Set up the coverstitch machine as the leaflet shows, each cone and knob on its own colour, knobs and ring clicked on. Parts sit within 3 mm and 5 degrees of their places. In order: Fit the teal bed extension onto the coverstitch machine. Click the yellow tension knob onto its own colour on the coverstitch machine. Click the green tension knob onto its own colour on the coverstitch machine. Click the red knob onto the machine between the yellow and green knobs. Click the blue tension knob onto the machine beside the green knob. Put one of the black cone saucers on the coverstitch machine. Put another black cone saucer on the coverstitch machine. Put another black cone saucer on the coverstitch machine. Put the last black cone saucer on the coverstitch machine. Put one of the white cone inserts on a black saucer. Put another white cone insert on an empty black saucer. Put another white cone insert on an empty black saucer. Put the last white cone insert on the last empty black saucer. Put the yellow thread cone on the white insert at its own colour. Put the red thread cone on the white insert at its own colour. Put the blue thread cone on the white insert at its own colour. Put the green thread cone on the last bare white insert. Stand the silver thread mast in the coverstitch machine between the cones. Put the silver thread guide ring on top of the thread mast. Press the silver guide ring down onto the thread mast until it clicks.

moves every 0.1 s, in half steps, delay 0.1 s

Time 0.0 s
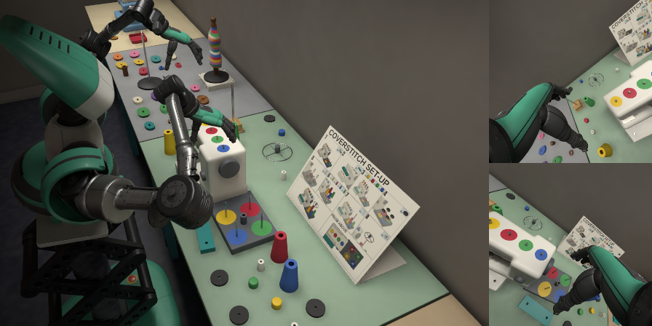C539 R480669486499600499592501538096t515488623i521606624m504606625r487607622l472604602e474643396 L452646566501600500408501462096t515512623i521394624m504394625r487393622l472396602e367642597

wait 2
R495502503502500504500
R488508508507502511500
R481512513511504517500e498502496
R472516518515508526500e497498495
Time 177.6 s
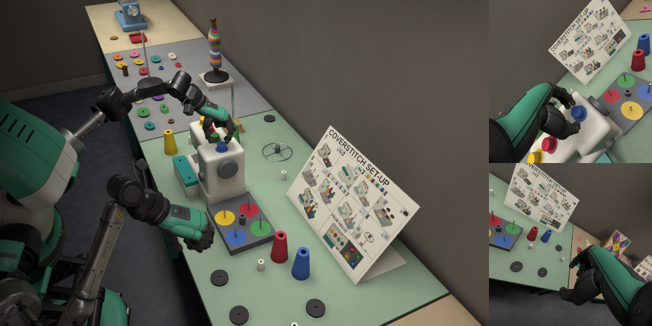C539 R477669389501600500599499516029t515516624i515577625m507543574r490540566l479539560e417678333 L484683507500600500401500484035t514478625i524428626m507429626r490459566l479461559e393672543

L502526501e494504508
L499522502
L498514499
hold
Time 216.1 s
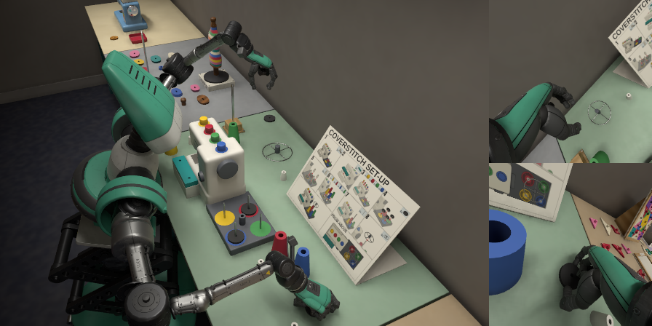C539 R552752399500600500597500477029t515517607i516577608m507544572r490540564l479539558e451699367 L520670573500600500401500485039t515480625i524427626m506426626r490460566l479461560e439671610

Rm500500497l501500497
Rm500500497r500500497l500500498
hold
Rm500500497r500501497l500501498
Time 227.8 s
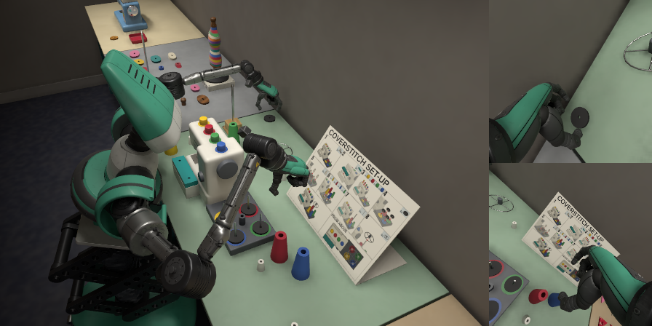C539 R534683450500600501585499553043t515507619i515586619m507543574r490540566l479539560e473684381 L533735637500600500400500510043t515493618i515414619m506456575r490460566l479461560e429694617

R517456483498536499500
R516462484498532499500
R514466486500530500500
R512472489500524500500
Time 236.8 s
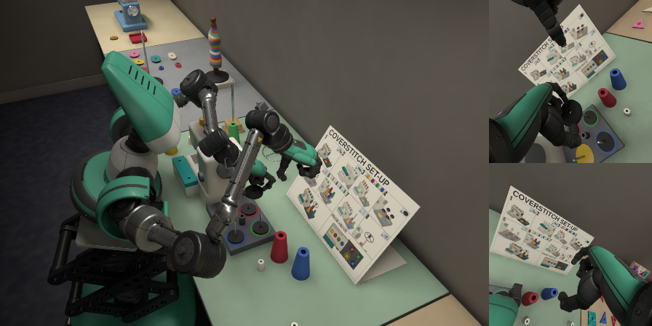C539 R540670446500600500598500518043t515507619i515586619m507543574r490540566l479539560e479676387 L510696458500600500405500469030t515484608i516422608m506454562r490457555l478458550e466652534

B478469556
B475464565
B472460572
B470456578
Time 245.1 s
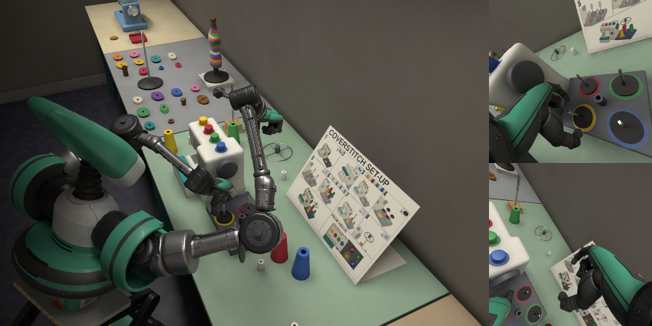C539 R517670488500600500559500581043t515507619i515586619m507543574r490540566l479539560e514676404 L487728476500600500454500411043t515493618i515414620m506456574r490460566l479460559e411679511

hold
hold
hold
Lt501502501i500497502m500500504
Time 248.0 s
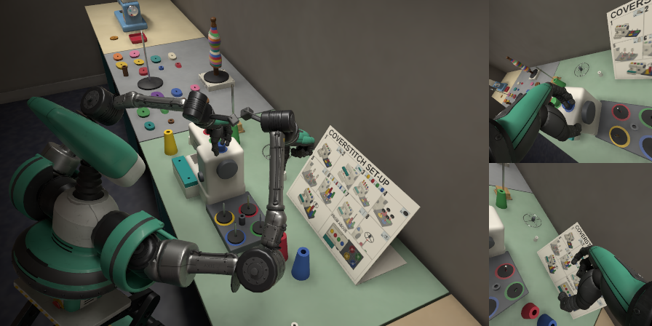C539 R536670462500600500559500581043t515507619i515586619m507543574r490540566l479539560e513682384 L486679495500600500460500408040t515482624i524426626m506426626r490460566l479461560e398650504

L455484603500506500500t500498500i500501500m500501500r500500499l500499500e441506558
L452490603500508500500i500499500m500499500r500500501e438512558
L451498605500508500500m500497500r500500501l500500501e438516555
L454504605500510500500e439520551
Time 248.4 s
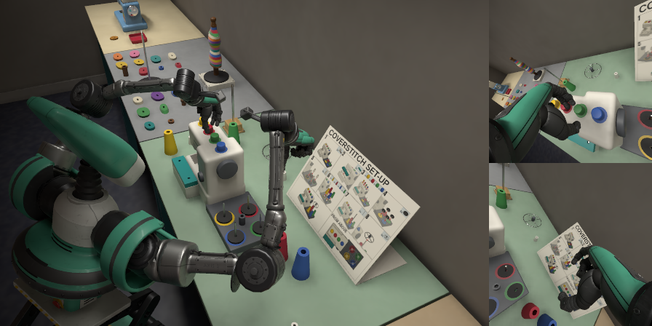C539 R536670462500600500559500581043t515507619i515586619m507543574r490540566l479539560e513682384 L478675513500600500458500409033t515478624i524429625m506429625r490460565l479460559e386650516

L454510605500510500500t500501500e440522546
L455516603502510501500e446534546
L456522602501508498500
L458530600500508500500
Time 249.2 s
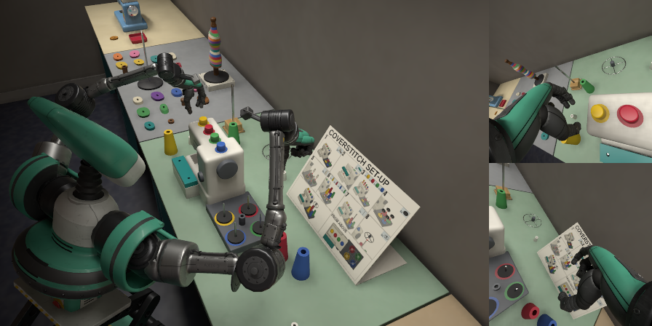C539 R536670463500600500559500581043t515507619i515586619m507543574r490540566l479539560e514682384 L459684557500600499446499416038t515480624i524427625m506427625r490460566l478460560e365664533

L475582573503502500500
L477586567503502500500
L478592563500502500500
L478592563
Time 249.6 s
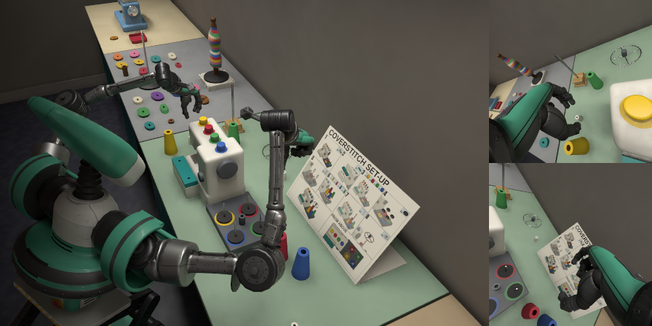C539 R536670462500600500559500581043t515507619i515586619m507543574r490540566l479539560e513682384 L454700573500600500444500417038t515480624i524427625m506427625r490460566l478460560e358672537

L479590559
L481586554501502498500e485534508
L484576544
L486562538
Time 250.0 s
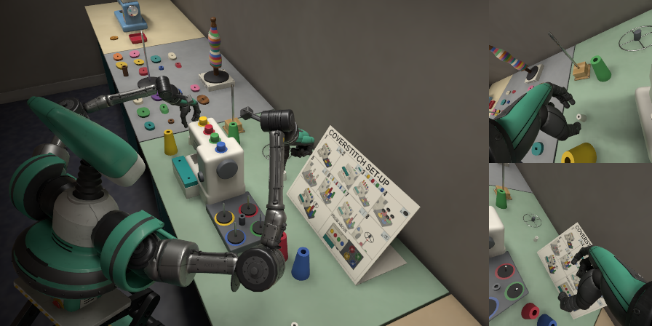C539 R536670463500600500559500581043t515507619i515586619m507543574r490540566l479539560e513682384 L450718585500600499443499418038t515480624i524427625m506427625r490460566l478460560e355681540

L488552529
R500500500 L492538522
L495520512
hold
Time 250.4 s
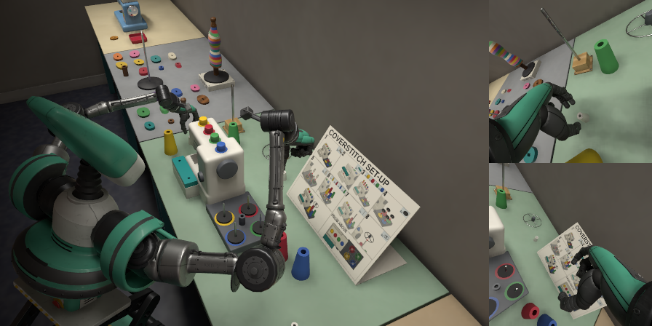C539 R536670463500600500559500581043t515507619i515586619m507543574r490540566l479539560e513682384 L448729591500600500443500418038t515480624i524427625m506427625r490460566l478460560e354686540

L500498500
hold
hold
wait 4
L500478500
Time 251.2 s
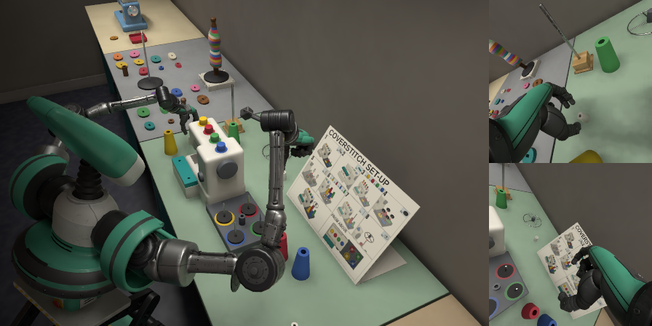C539 R536670463500600500559500581043t515507619i515586619m507543574r490540566l479539560e513682384 L448730592500600500443500418038t515480624i524427625m506427625r490460566l478460560e354686540

L500456500
L500436500
L500432497
L500432497e509468495
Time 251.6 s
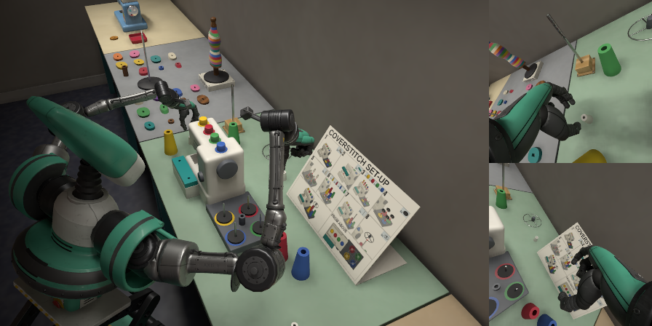C539 R536670463500600500559500581043t515507619i515586619m507543574r490540566l479539560e513682384 L448723592500600500443500418038t515480624i524427625m506427625r490460566l478460560e354684540

L500438500
L500446500
L500458500
L500476500
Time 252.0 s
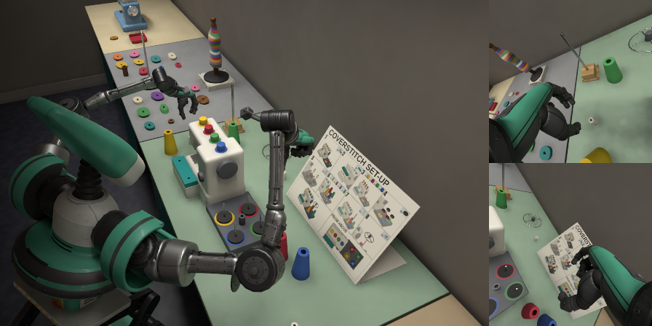C539 R536670463500600500559500581043t515507619i515586619m507543574r490540566l479539560e513682384 L448711592500600500443500418038t515480624i524427625m506427625r490460566l478460560e356679539

hold
hold
hold
L499520502
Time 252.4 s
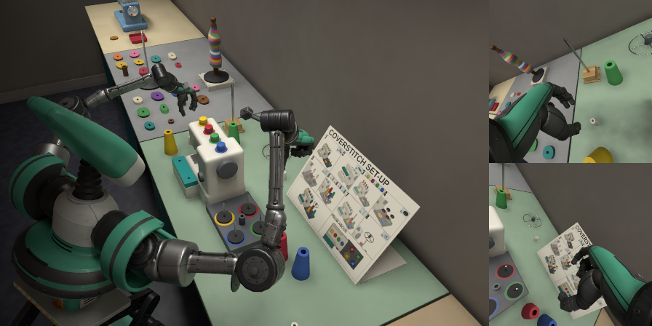C539 R536670463500600500559500581043t515507619i515586619m507543574r490540566l479539560e513682384 L448708592500600500443500418038t515480624i524427625m506427625r490460566l478460560e357678539

L499542502
L499564502
L500574503
L500588503e491528505
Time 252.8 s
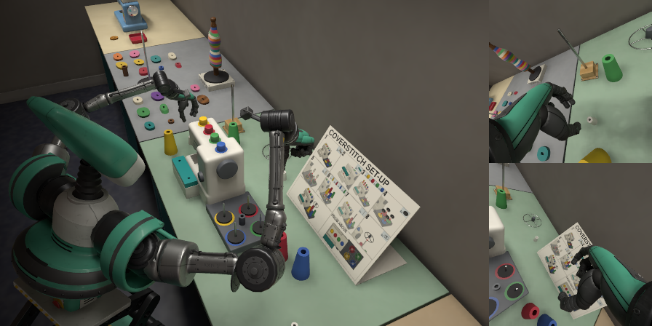C539 R536670463500600500559500581043t515507619i515586619m507543574r490540566l479539560e513682384 L448717592500600500443500418038t515480624i524427625m506427625r490460566l478460560e355681539

L502596501e493528505
L499594502
L499584502
L499570502
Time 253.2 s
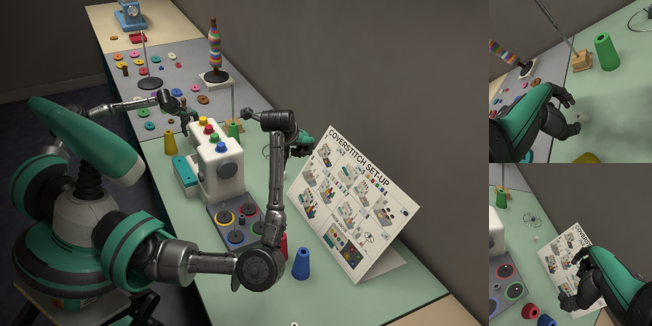C539 R536670463500600500559500581043t515507619i515586619m507543574r490540566l479539560e514682384 L448736593500600500443500418038t515480624i524427625m506427625r490460566l478460560e354687540

L500556500
L501538498
L501526498
L500514500
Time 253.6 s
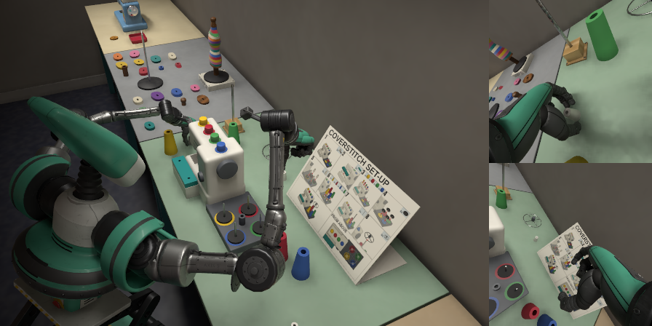C539 R536670463500600500559500581043t515507619i515586619m507543574r490540566l479539560e513682384 L448746593501600500443500418037t515480624i523427625m506427625r490460566l478460560e354692541

L498512499
hold
hold
hold
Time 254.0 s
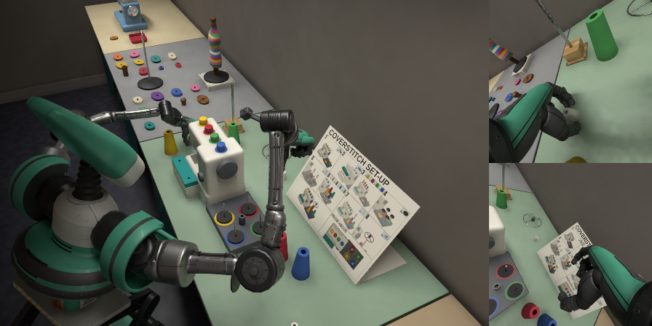C539 R536670462500600500559500581043t515507619i515586619m507543574r490540566l479539560e513682384 L448746593501600500443501418037t515480624i523427625m506427625r490460566l478460560e354692541

L498492499t500496500i500504500m500504500
L498476499
L501472498t500496500i500505500m500505500
Lt500496500i500504500m500505500e501486498
Li500504500
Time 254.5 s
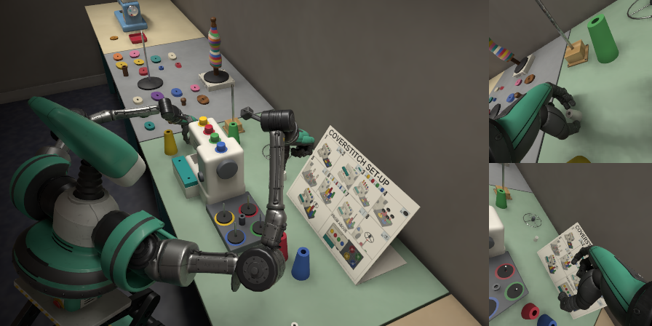C539 R536670463500600500559500581043t515507619i515586619m507543574r490540566l479539560e514682384 L448743593501600500443500418030t515476624i523431625m506431625r490460566l478460560e354691541

Lt500497500i500505500m500505500
Lt500496500i500504500m500505500
Lt500496500i500505500
Lt500496500i500505500m500505500
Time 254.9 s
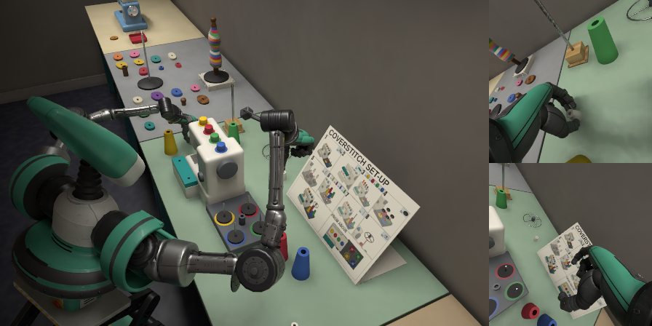C539 R536670462500600500559500581043t515507619i515586619m507543574r490540566l479539560e513682384 L448742593500600500443500418022t515473624i523435625m506436625r490460566l478460560e354690541

Lt500496500i500505500m500505500
Lt500501500i500505500m500499500
Lt500498499i500501499m500501499
Lt500491498i499503499m500504498r500500499l501500499
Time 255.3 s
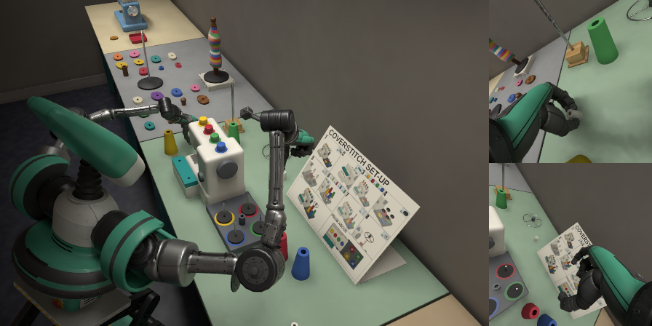C539 R536670463500600500559500581043t515507619i515586619m507543574r490540566l479539560e513682384 L448742593500600500443500418016t515471625i524440626m506440626r490460566l478460560e354690541

Lt501485496i499504498m500507498r500500497l501500497
Lt501488497i499504499m500505498
L500488500t501488496i499505498m499506497r500500497
L500466500t501489497m499507497r500500497l501500498
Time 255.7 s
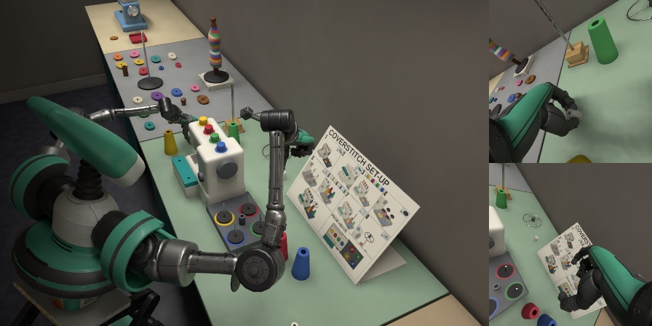C539 R536670463500600500559500581043t515507619i515586619m507543574r490540566l479539560e513682384 L448742593500600500443500418013t515469624i523441625m507439625r490460564l479460557e354690541

L501440496l501500498
L502424488r500500497l500500498
L505412478r500500497l500500498
L511402468e508456494
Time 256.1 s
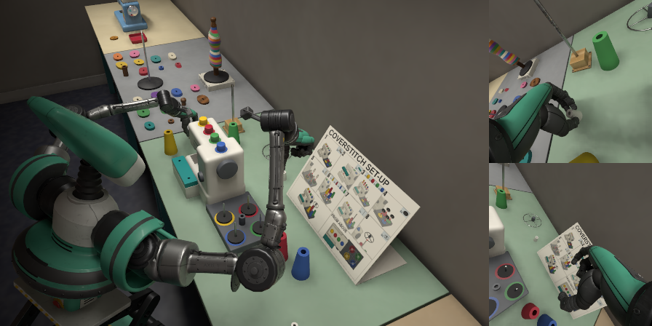C539 R536670463500600500559500581043t515507619i515586619m507543574r490540566l479539560e513682384 L448732592501600500443500418013t516469624i523441625m506440625r490460561l479460555e354687540

L515396458r500499497l500499498
L516396450500498500500
L516398443499496502500
L519402437t500489497r500499499l500499498
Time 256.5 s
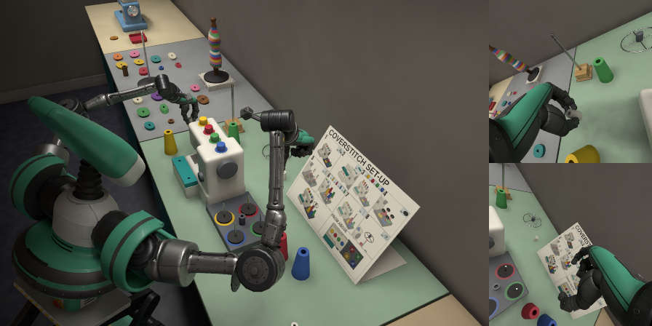C539 R536670463500600500559500581043t515507619i515586619m507543574r490540566l479539560e513682384 L451715585500600500443500418013t516469624i523441625m506440625r490460558l479460553e355679539

L518404435500498500500e520450483
L520408430500498500500r500499499
L519410427500496500500r499498499
L523414423500496500500
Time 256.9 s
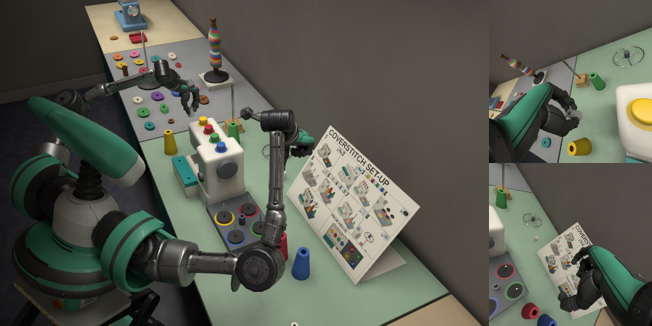C539 R536670463500600500559500581043t515507619i515586619m507543574r490540566l479539560e514682384 L454695573500600500445500417013t515469624i523441625m506440625r490459557l478459551e359669536

L525422417500496500500
L531432411499496502500
L535446406499494502500e544456466
L541458401500494500500e547458463
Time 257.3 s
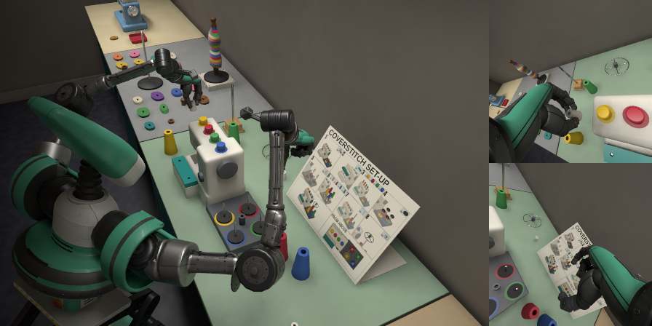C539 R536670463500600500559500581043t515507619i515586619m507543574r490540566l479539560e514682384 L460677554500600500448500415013t515469624i523441625m506440625r490457556l478458551e367661531

L545470397500494500500e551464462
L548480394500494500500t500488496e556474461
L548488394500492500500t500489497e557476457
L546494395500492500500t500488496e558478452
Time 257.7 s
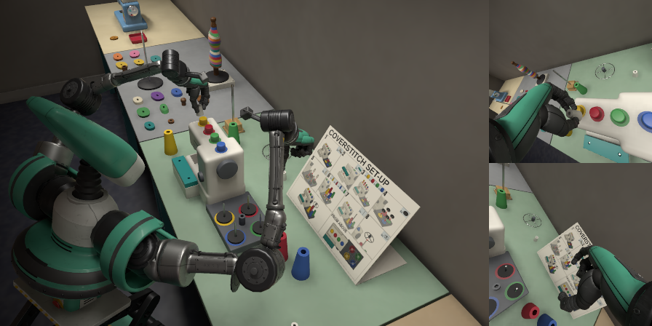C539 R536670462500600500559500581043t515507619i515586619m507543574r490540566l479539560e513682384 L467671536500600500451500413013t515469624i523441625m506440625r490457556l478458551e377653523

L546500395499492502500t500486496i499505498m500508497e559482448
L548506394498492499500t500489497i500504499m500507497e562486445
L546518395498490499500t500487497i499505499e559490442
L544528395500490500500t501486495i499506498m500509496e551486436
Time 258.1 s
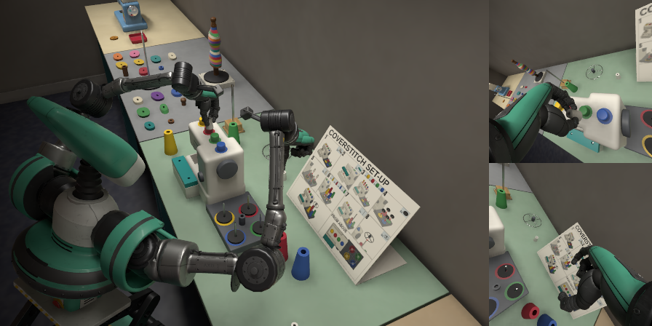C539 R536670463500600500559500581043t515507619i515586619m507543574r490540566l479539560e513682384 L478671512500600500457500410013t515469624i523441625m506440625r490457556l478458551e389650513

L538540402500492500500t501484495i499507498e546490439
L533554408e541500454
L524574418t501486496i499505498e535516474
L515586429500504500500t501488496m500508496e527520489
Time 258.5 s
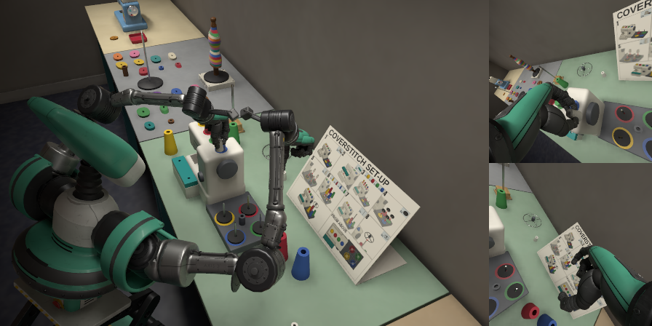C539 R536670462500600500559500581043t515507619i515586619m507543574r490540566l479539560e514682384 L486679492500600500462500407012t515468624i524442625m506440625r490457556l478458551e399648502

L506596443500508500500t500489497i499503499m500507497e521524502
L503596456500510500500e520532514
L497594469500508500500
L497584479500506500500m499507497
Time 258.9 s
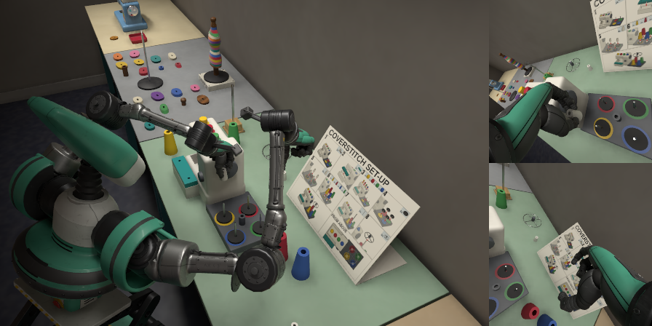C539 R536670463500600500559500581043t515507619i515586619m507543574r490540566l479539560e513682384 L489698480500600500458500409013t515469624i524442625m507440625r490457556l478458551e404653501

L495568488498506499500t501489497
L496552492
L495534496500502500500
L498516496
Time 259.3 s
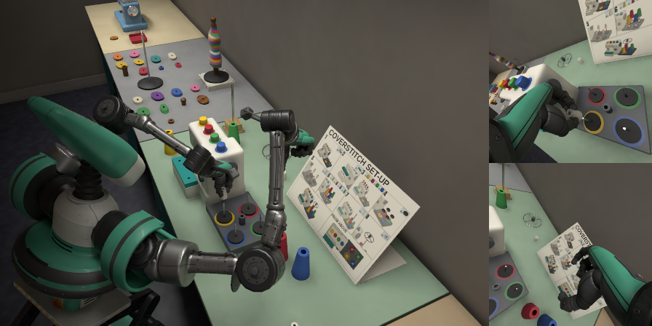C539 R536670463500600500559500581043t515507619i515586619m507543574r490540566l479539560e513682384 L488711477500600500455500411013t515469624i524442625m506440625r490457556l478458551e406659504

hold
hold
L499498502
hold
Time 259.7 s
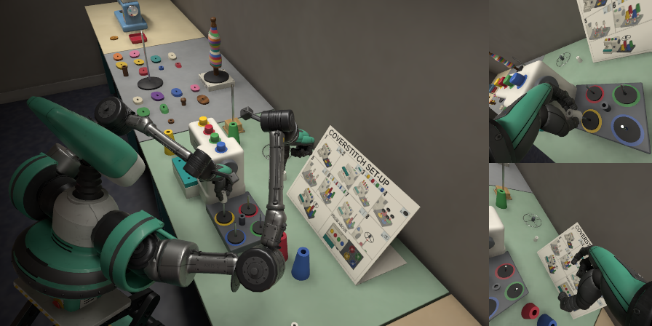C539 R536670463500600500559500581043t515507619i515586619m507543574r490540566l479539560e513682384 L488715476500600500454500411013t515469624i524442625m506440625r490457556l478458551e406659504

hold
L500504500
L502510501e503512505
L502512501e504520511
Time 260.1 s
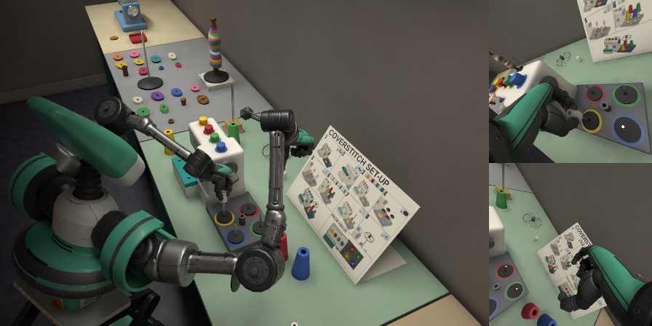C539 R536670463500600500559500581043t515507619i515586619m507543574r490540566l479539560e513682384 L488715476500600500454500411013t515469624i524442625m506440625r490457556l478458551e406659504

L500512500e508522509
L500512500
L498512499
L498514499
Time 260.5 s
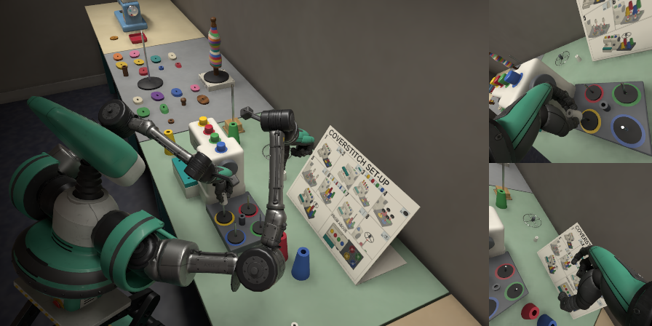C539 R536670463500600500559500581043t515507619i515586619m507543574r490540566l479539560e513682384 L488718477500600500454500411013t515469624i524442625m506440625r490457556l478458551e408663506

L500512500
hold
hold
hold
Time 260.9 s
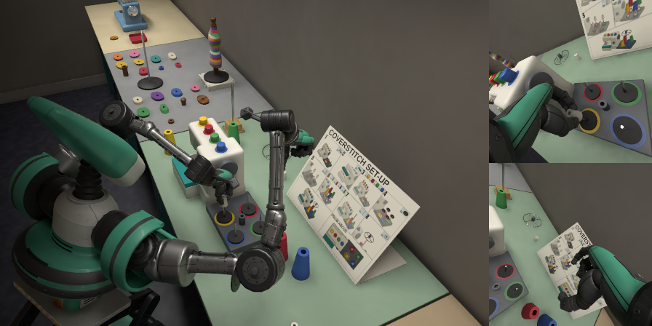C539 R536670463500600500559500581043t515507619i515586619m507543574r490540566l479539560e513682384 L488720477500600500454500411013t515469624i524442625m506440625r490457556l478458551e408664506

L498512499
L500528500e508522506
L500542500e508538515
L500546500e512538513
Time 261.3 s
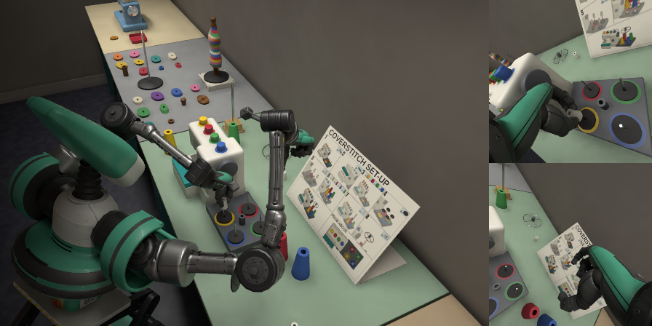C539 R536670462500600500559500581043t515507619i515586619m507543574r490540566l479539560e513682384 L488724477500600500454500411013t515469624i524442625m506440625r490457556l478458551e409666507

L500544500e508540512
L500536500e508536509
L498528499e506532508
L499520502e503520505
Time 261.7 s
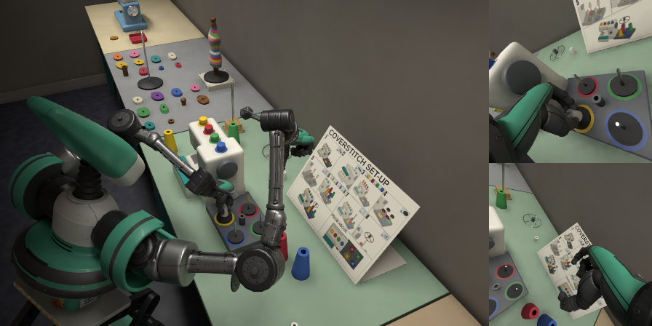C539 R536670462500600500559500581043t515507619i515586619m507543574r490540566l479539560e513682384 L488732476500600500454500411013t515469624i524442625m506440625r490457556l478458551e411674509

L500510500e502506501
hold
Lt501488496i499504498
Lt501486496i499505498m500508497
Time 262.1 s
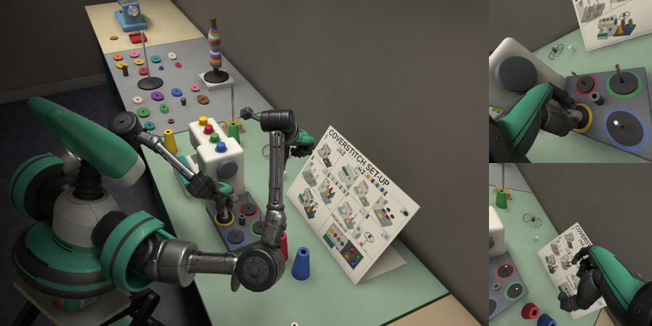C539 R536670462500600500559500581043t515507619i515586619m507543574r490540566l479539560e514682384 L488734476500600500454500411013t515469624i524442625m506440625r490457556l478458551e411676510

Lt500489497i499504499m500507497
hold
Lt500488497i499504499
Rt500498501i500503502m499500504
Rt500493504i503510505m498504522
Rt500486505i505513505m498527543
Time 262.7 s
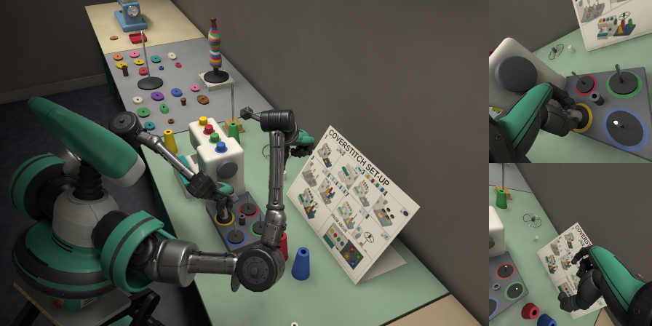C539 R536670463500600500559500581043t515507619i515587620m506543575r490540566l479539560e514682384 L488734476500600500454500411013t515469624i523442625m506440625r490457556l478458551e411676510

Rt501485503i507515502m500552545
Rt501489501i504508501m501557529
Rt500494500i504505500m501537508
Rm501518500
